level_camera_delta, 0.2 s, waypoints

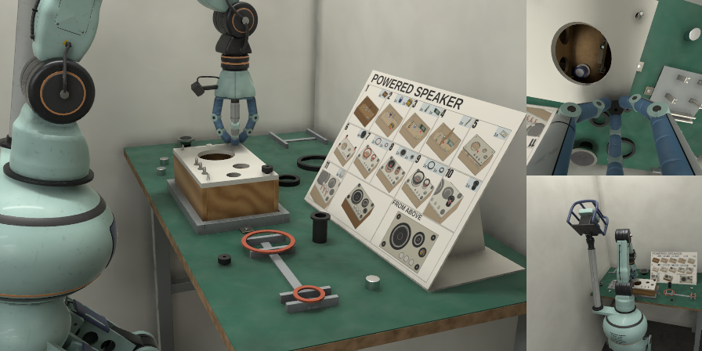R -60 369 1353, -1 100 -1, -4 0 100, 15, tips 0 -14 146, 15 8 146, -13 10 146. Base. Camera 481, 0 32 95, 100 0 0

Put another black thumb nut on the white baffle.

R500501499500559500485t500510495i483495492m512490493 B500500500
